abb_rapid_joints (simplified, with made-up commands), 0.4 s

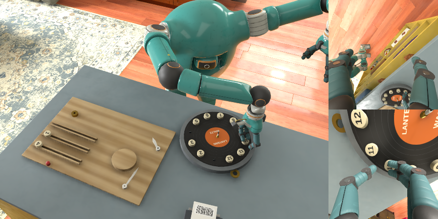R joints 127 36 -87 77 -79 81 64, 566 17 51, 9 2 -100, -99 -6 -9, 24, tips 0 -24 145, 12 18 143, -12 18 144. L joints 137 112 -84 119 -65 105 38, 368 382 186, 0 0 -100, 100 -2 0, 126, tips 0 75 145, 12 -74 147, -12 -74 146. Torso joints 373. Base. Camera 1119 -456 986, -64 16 -75, 24 97 0
T_ROB_R: MoveAbsJ [127.4,36.2,-87.4,77.1,-79.3,81.3,64.1], v10, fine, tool0;
T_ROB_R: g_MoveTo 24.4;
T_ROB_R: Set_thumb [0.0,-23.9,145.3];
T_ROB_R: Set_index [11.5,17.6,143.5];
T_ROB_R: Set_middle [-11.5,17.8,143.5];
T_ROB_L: MoveAbsJ [137.5,111.9,-83.8,119.4,-64.8,105.2,38.5], v10, fine, tool0;
T_ROB_L: g_MoveTo 126.1;
T_ROB_L: Set_thumb [0.0,75.2,145.3];
T_ROB_L: Set_index [11.5,-74.1,146.6];
T_ROB_L: Set_middle [-11.5,-73.7,146.4];
Set_torso [372.7];
Set_base [0.0,0.0,0.0];

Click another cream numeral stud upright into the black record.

T_ROB_R: MoveAbsJ [127.1,36.0,-87.9,77.2,-79.8,81.1,64.4], v20, fine, tool0;
T_ROB_R: g_MoveTo 35.6;
T_ROB_R: Set_thumb [0.0,-24.0,145.2];
T_ROB_R: Set_index [11.5,29.3,148.8];
T_ROB_R: Set_middle [-11.5,28.5,148.9];
T_ROB_L: MoveAbsJ [137.5,111.7,-83.7,119.0,-64.7,105.3,38.5], v10, fine, tool0;
T_ROB_L: Set_index [11.5,-73.3,146.2];
T_ROB_L: Set_middle [-11.5,-73.7,146.3];
Set_torso [371.7];
Set_base [0.1,-0.1,0.0];
